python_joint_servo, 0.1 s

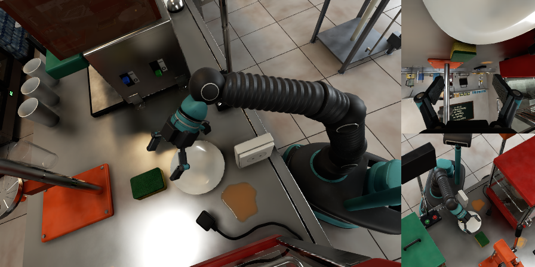R joints -27 17 49 34 69 141, 578 406 1047, 32 76 -57, -92 39 0, 96. Torso joints 145. Camera 334 451 1521, 35 -30 -89, -88 -43 -20
arm.servo_j([-0.476, 0.304, 0.858, 0.599, 1.208, 2.467])
arm.gripper.move(0.096)
torso.move(0.145)

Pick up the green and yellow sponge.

arm.servo_j([-0.509, 0.385, 0.814, 0.629, 1.147, 2.441])
